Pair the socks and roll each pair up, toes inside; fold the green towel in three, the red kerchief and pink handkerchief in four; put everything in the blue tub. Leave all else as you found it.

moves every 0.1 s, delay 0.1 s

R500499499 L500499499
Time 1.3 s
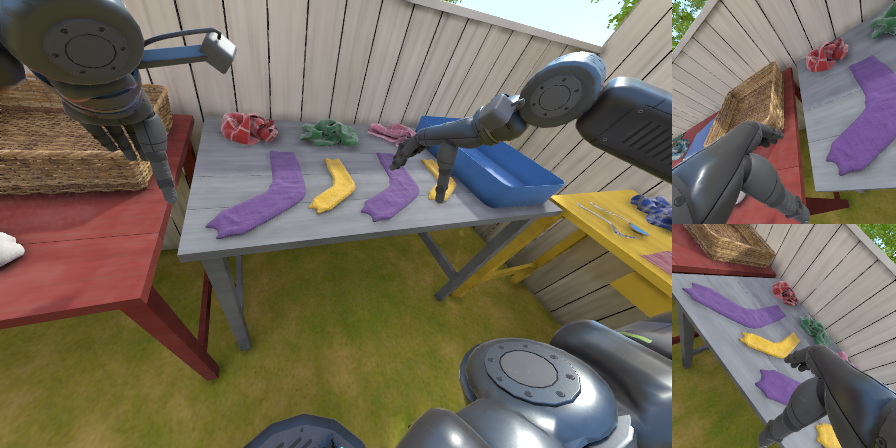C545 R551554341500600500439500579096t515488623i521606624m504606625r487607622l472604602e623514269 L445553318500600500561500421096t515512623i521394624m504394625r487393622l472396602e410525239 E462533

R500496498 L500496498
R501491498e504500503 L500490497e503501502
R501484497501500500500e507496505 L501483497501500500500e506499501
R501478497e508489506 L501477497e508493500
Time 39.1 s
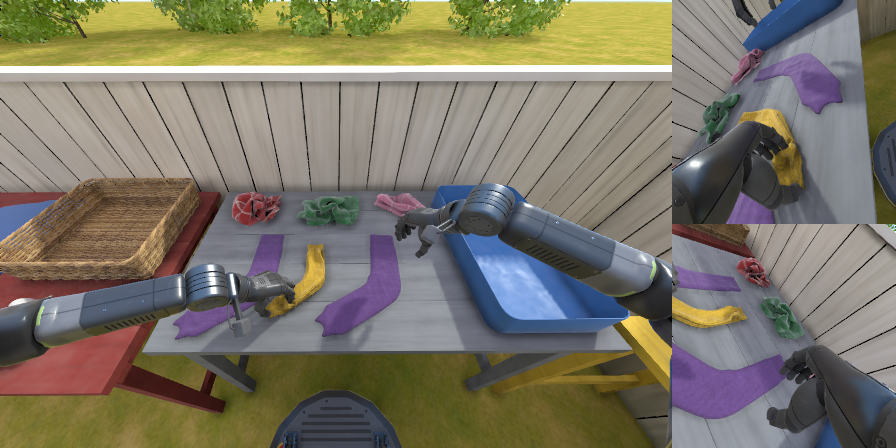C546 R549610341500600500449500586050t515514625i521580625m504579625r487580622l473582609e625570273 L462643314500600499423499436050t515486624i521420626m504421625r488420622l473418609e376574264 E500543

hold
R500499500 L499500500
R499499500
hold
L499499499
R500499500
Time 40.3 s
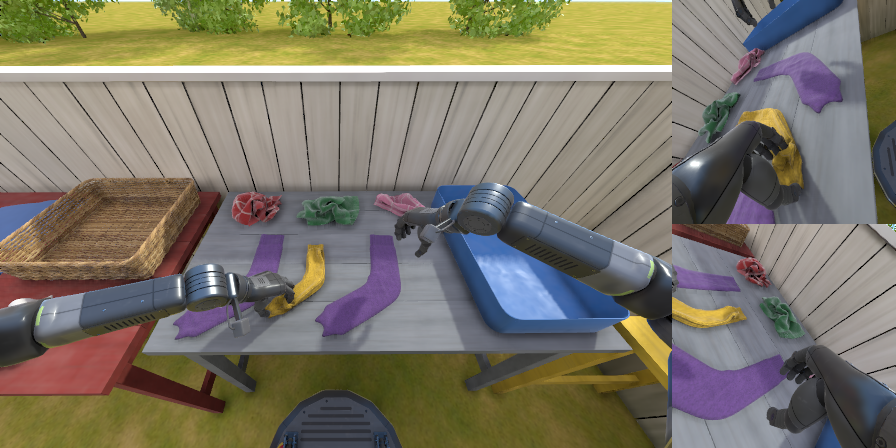C546 R549610341500600500450500586050t515514625i521580625m504579625r487580622l473582609e625570273 L462643314500600499423499436050t515486624i521420626m504421625r488420622l473418609e376574264 E500543

hold
L500502500
Li499500500m499500500
hold
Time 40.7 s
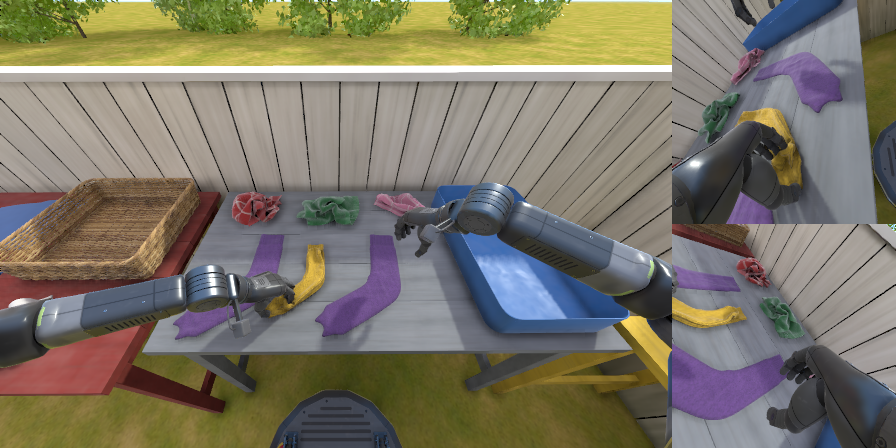C546 R549610341500600500449500586050t515514625i521580625m504579625r487580622l473582609e624570273 L462644314500600500423500436050t515486624i521421626m504421625r488420622l473418609e376575264 E500543

L499501499
hold
Lm500499501
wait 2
L500501500t500495500i500505500m500505500r500505500l500504500
L501501501
L502501502t500495500i500505500m500505500r500505500l500504500
L502501502t500496500i500505500m500505500r500505500l500504500
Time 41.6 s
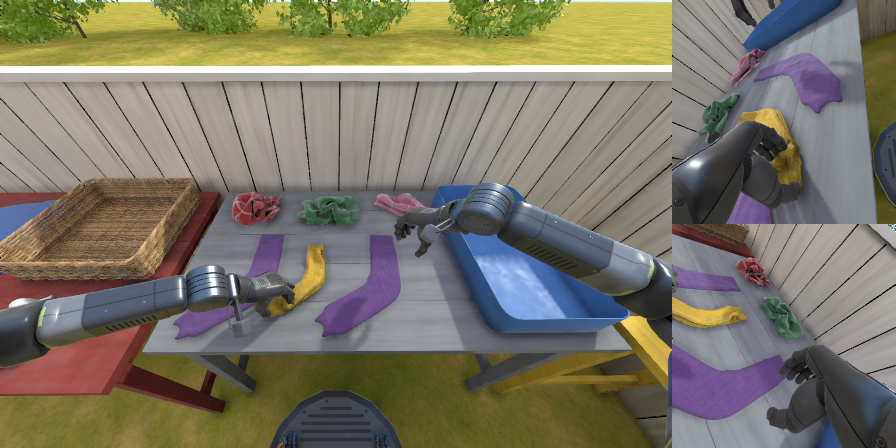C546 R549610341500600500449500586050t515514625i521580625m504579625r487580622l473582609e624570273 L462644314500600500423500436046t515484624i521422626m504423625r488423622l473420609e376575264 E500543

L502501502t500496500i500505500m500505500r500506500l500504500
L502501502t500496500i500505500m500505500r500506500l500504500
L502501502t500496500i500505500m500505500r500506500l500504500
L501501502t500496500i500505500m500505500r500506500l500504500
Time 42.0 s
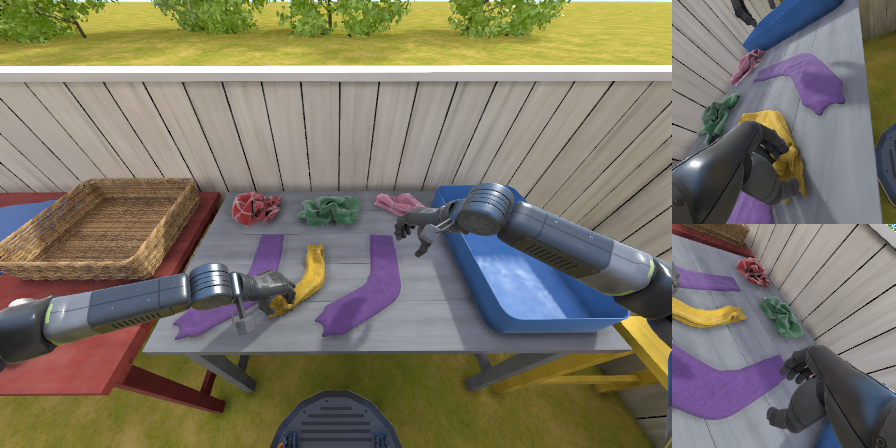C546 R549610341500600500449500586050t515514625i521580625m504579625r487580622l473582609e624570273 L463644315500600500423500436035t515479624i521429625m504429625r488429622l473425609e377575265 E500543

L502501502t500496500i500505500m500505500r500506500l500505500
L502501501t500496500i500505500m500505500r500506500l500505500
L502501501t500496500i500505500m500504500r500506500l500505500
L502502502t500495500i500505500m500504500r500506500l500505500
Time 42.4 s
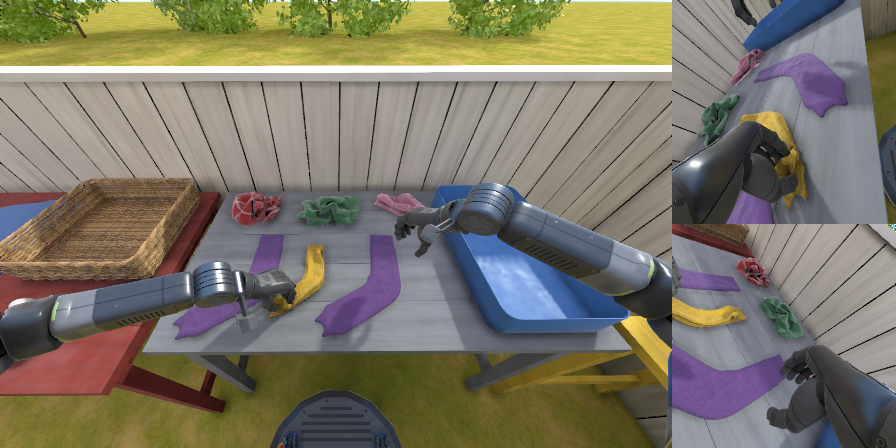C546 R549610341500600500449500586050t515514625i521580625m504579625r487580622l473582609e624570273 L465644316500600500423500436023t515474624i521435625m504436625r488438622l472431609e378576266 E500543

L502502502t500495500i500505500m500504500r500506500l500505500
L502501501t500495500i500505500m500504501r500506500l500505500
L502501501t500495500i500505500m500504501r500506499l500506500
L502502502t500495500i500505500m500504500r500506499l500506500
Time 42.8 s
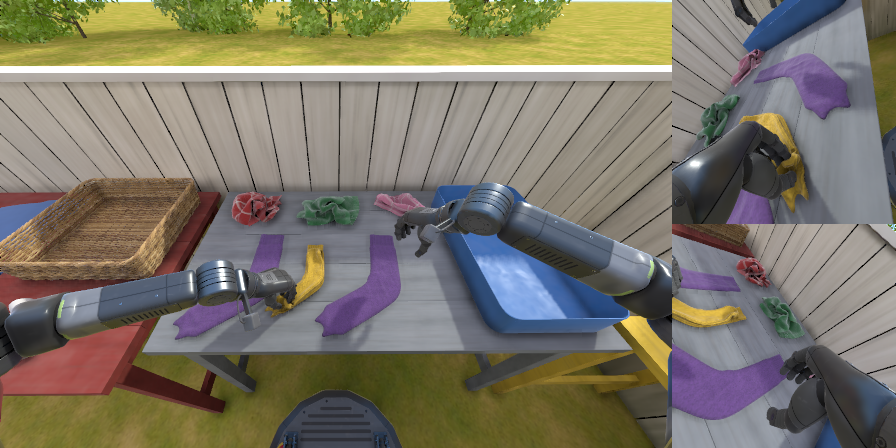C546 R549610341500600500449500586050t515514625i521580625m504579625r487580622l473582609e624570273 L466644317500600500423500436012t515468625i521441625m504442625r488445622l472437609e379576267 E500543

Lt499495500i500505500m500505500r500506500l500506500
L500501500t500494500i500505500m500504500l500506500
Lt500494500i500505500m500504501l500506500
Lt500493499i500506499m500505500l500506500
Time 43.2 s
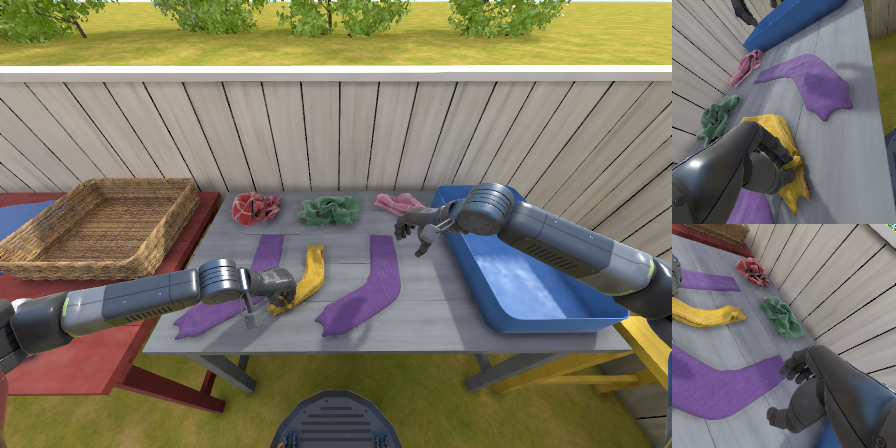C546 R549610341500600500449500586050t515514625i521580625m504579625r487580622l473582609e624570273 L466644318500600500423500436002t515464625i521447626m504447625r488452622l472445610e380577268 E500543

L499502499t500491499i500506498m500506500
Lt501489497i500506498m500502499
Lt502475491i499513495m501505497
Lt504463482i498519491m501509494
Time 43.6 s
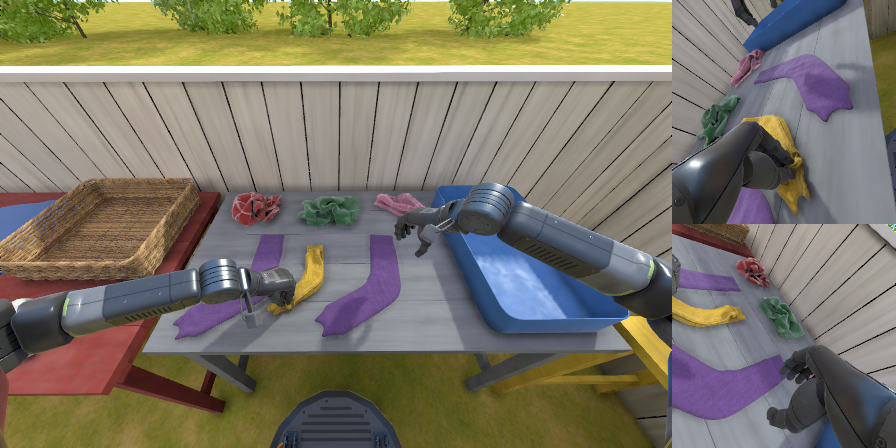C546 R549610341500600500449500586050t515514625i521580625m504579625r487580622l473582609e624570273 L467644318500600500423500436000t515464626i521449626m504451626r488453622l472450610e380577268 E500543

Lt505460479i497522489m501510494
hold
hold
Li497522490
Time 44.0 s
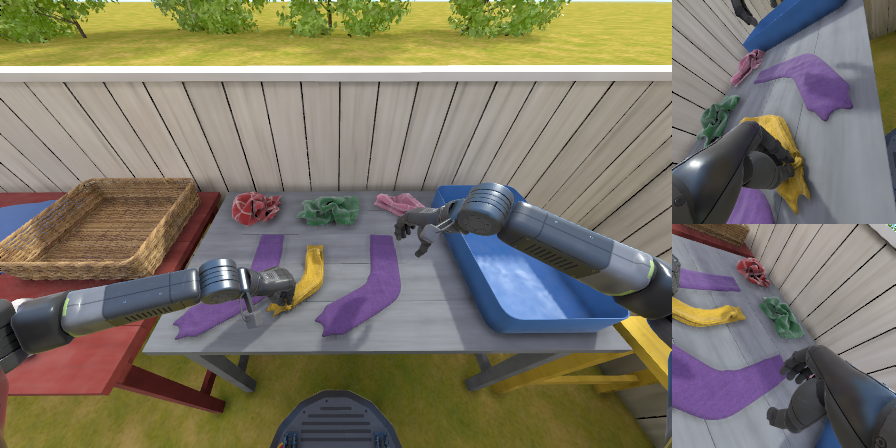C546 R549610341500600500449500586050t515514625i521580625m504579625r487580622l473582609e624570273 L466644318500600500423500436000t515460625i522449626m502452624r488453622l472451610e380577268 E500543

L499501499t504467484i497518492m502505497r499497500l499498500
L499500498t501490494i499496500m501491500r499486502l497487502
L498498498t500518500i500476502m501478502r498471501l498474501
L498496498501499499500t500526499i500471499m500469501r499471500l501472500
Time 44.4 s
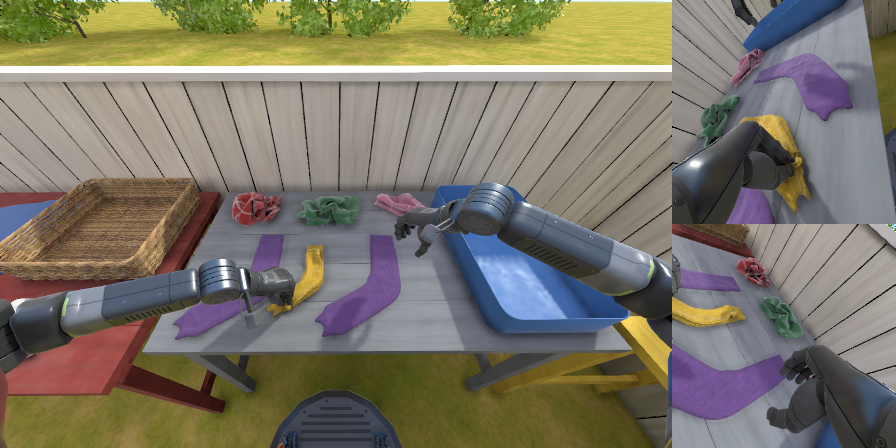C546 R549610341500600500449500586050t515514625i521580625m504579625r487580622l473582609e624570273 L466644318500600499423500436000t515459624i522446627m503447624r487445623l470444611e380577268 E500543

L497494498t500532500i499471497m501474500r501480499l502481499
L497494496501500499500t500517499i499482496m501486499r502491498l501490499
L496495496501500499500t500506500i499495499r501496499l502494499
L496496496501500499500i500501501
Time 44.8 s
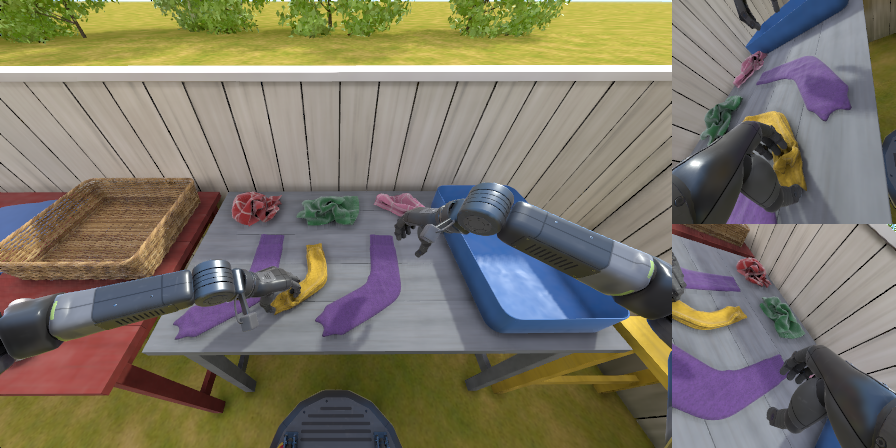C546 R549610341500600500449500586050t515514625i521580625m504579625r487580622l473582609e624570273 L465642316501600501424502435056t515488624i521415624m504418625r487420622l471419610e378576266 E500543

L495496496501500499500r500499500
L495497495501500499500i500502501
L495498495501500499500
L495498496501500499500
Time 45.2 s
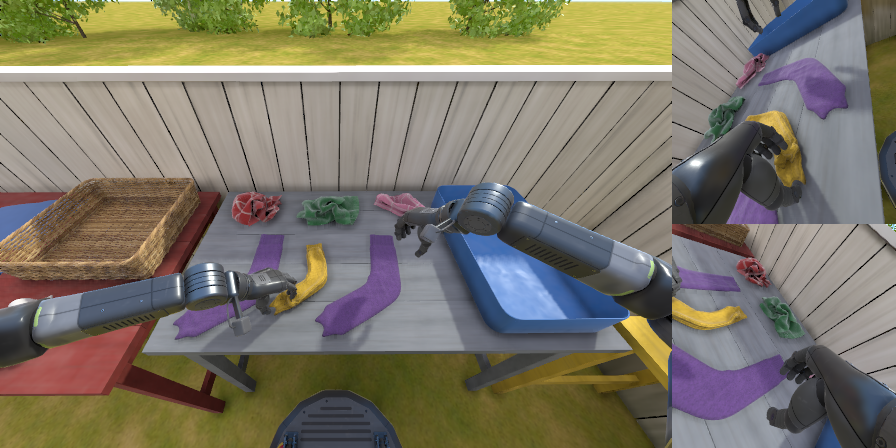C546 R549610341500600500449500586050t515514625i521580625m504579625r487580622l473582609e625570273 L463641315503600502424504435055t515488624i521418625m504418625r487418622l473416610e376574263 E500543

L495499496501500498500
L496500496502500498500
L497501497502500498500
L498502498
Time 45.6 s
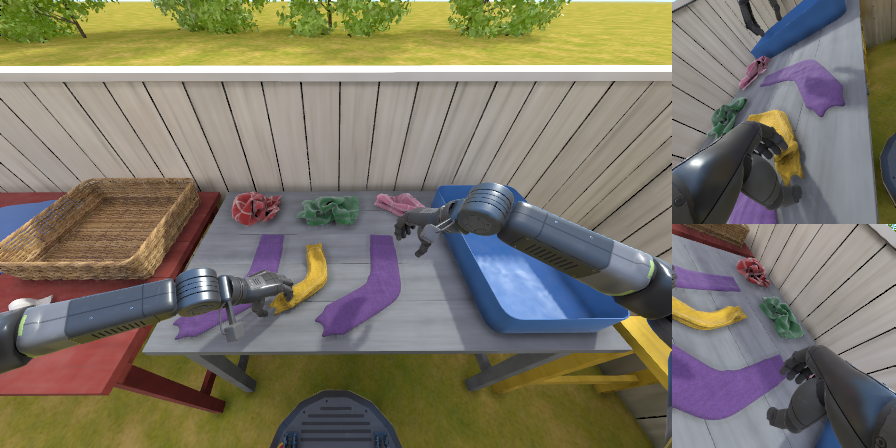C546 R549610341500600500449500586050t515514625i521580625m504579625r487580622l473582609e625570273 L462641314505600505424507435055t515488624i521418625m504418625r487418622l473416610e374573260 E500543

L498504498501500499500
L499505499
L500505499
L501504500
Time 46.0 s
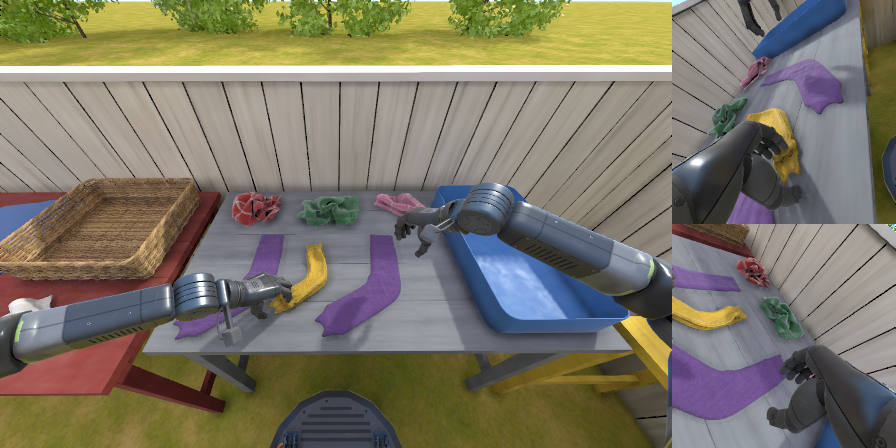C546 R549610341500600500449500586050t515514625i521580625m504579625r487580622l473582609e625570273 L461643313506600506424509435055t515488624i521418625m504418625r487418622l473416610e374574259 E500543

hold
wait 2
L500500499
L500501499
hold
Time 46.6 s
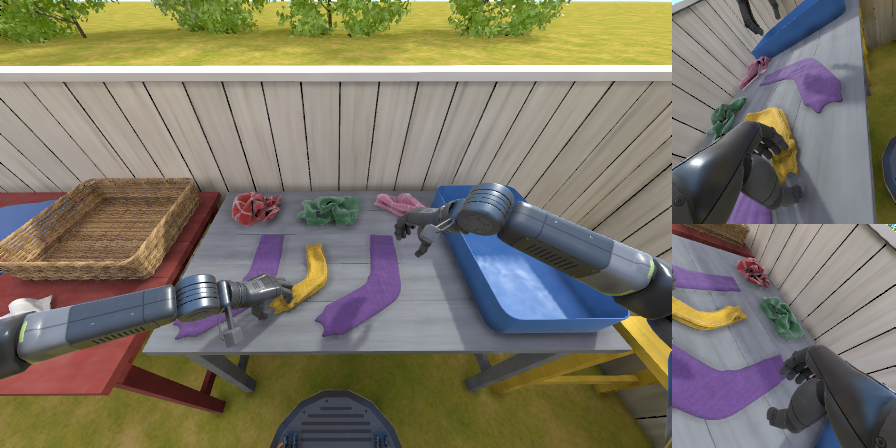C546 R549610341500600500449500586050t515514625i521580625m504579625r487580622l473582609e625570273 L461644313506600506424509435055t515488624i521418625m504418625r487418622l473416610e374574259 E500543

L500502500
hold
hold
L499501500t500499500
hold
Lt499499500
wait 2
L500501500t499495500i500505500m500505500r500505500l500504500
L501501501501500499500
L503501502501501498500i500505500r500505500
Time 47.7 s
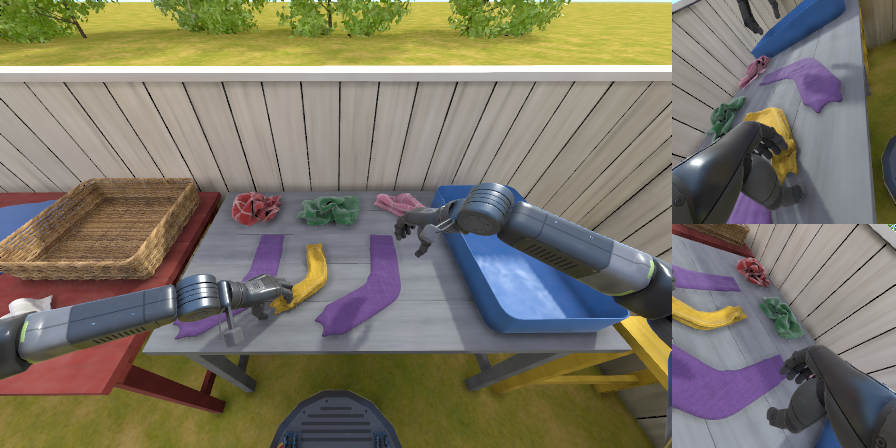C546 R549610341500600500449500586050t515514625i521580625m504579625r487580622l473582609e624570274 L461644313506600505424508435054t515488624i521419625m504419625r487419622l473417610e374575259 E500543

L503501502501500498500t500495500i500505500m500505500r500505500l500503500
L503501502501500498500i500505500r500505500l500503500
L503501502502500498500i500505500m500504500r500505500l500503500
L503501503502500498500t500495500i500505500m500504500r500505500l500503500
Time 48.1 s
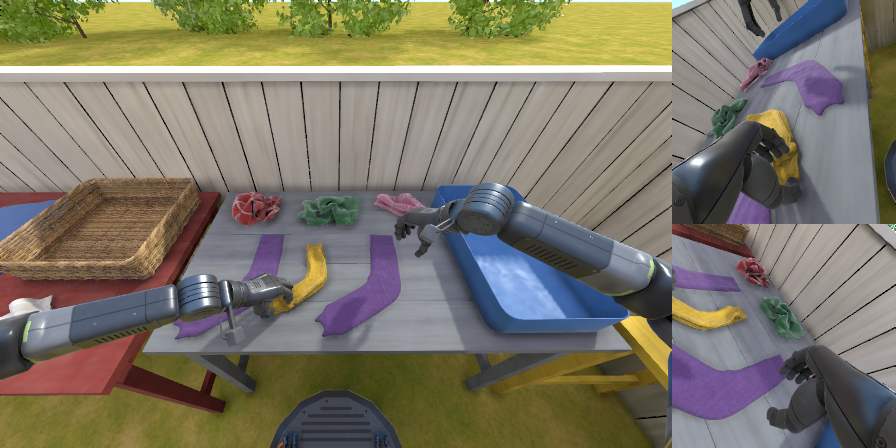C546 R549610341500600500449500586050t515514625i521580625m504579625r487580622l473582609e625570274 L462644314508599507424511436045t515486624i521426625m504425625r487426622l473422610e374575259 E500543

L502500502502500497500i500505500m500504500r500505500l500503500
L502500502503500497500t500494500i500505500m500504500r500505500l500503500
L502501502503500497500t500494500i500505500m500504500r500505500l500503500
L503501502502500497500t500494500i500506500m500504500r500505500l500504500
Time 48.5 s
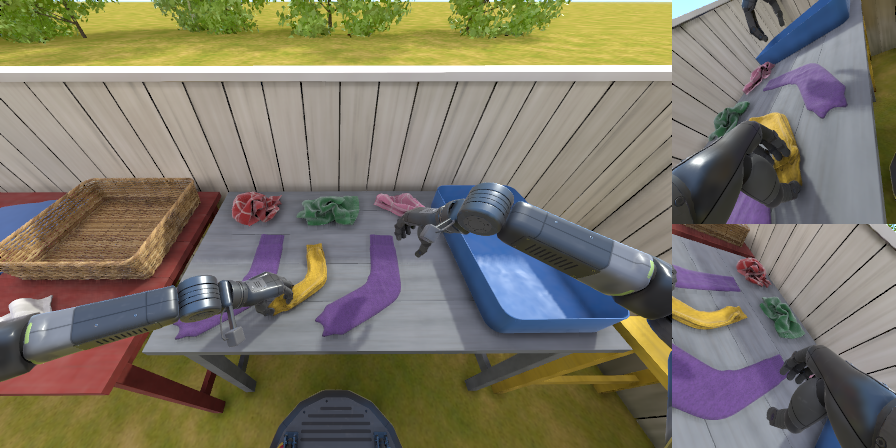C546 R549610341500600500449500586050t515514625i521580625m504579625r487580622l473582609e625570273 L463644315512599509424515436036t515482625i521432626m504430625r487432622l473425610e374576259 E500543

L503501502502500497500t501494500i500506500m500504500r500505500
L503501502503500497500t501494500i500506500m500504501r500505500l500504500
L502500502503500497500t500494500i500506500m500504501r500505500l500505500
L502500502503500496500t500494500i500506500m500505500r500505500l500505500
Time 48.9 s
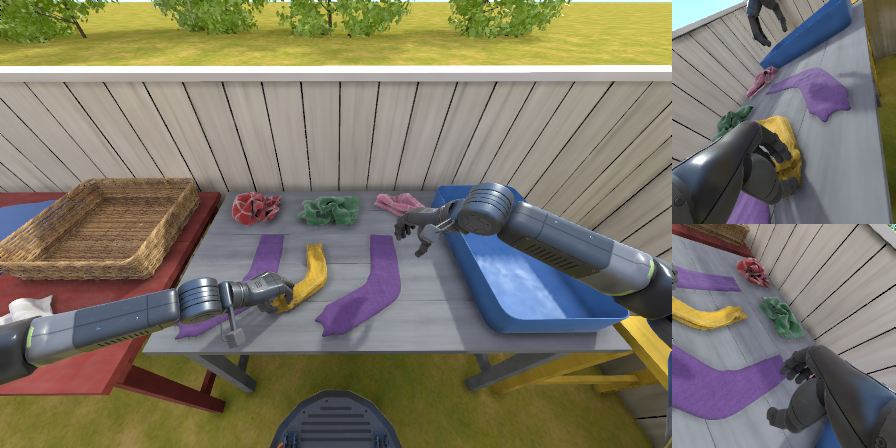C546 R549610341500600500449500586050t515514625i521580625m504579625r487580622l473582609e625570273 L465643316515598512425520437025t515476625i521439626m504435625r487438622l473429610e375577258 E500543

L502501502503500496500t500494500i500506500m500506500r500505500l500505500
L502500502503500496500t500494500i500506500m500506500r500505500l500506500
L502500502503500497500t500494500i500507500m500505500r500505500l500506500
L502500502503500497500t500494500i500507499m500506500r500506500l500506500
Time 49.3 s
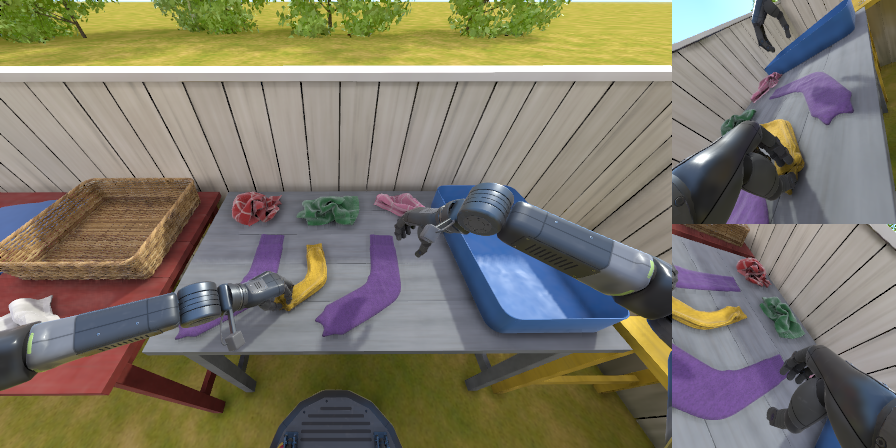C546 R549610341500600500449500586050t515514625i521580625m504579625r487580622l473582609e625570273 L466643317520597516426526438011t515469625i521446626m504442626r487444622l473436610e374578257 E500543

L502500501502500497500t500494499i500506498m500506499r500506500l500506500
Lt500493500m500506500r500505500l500506500
L500500500501500499500t500493499m500506499l500506500
Lt500493500m500505500l500506500
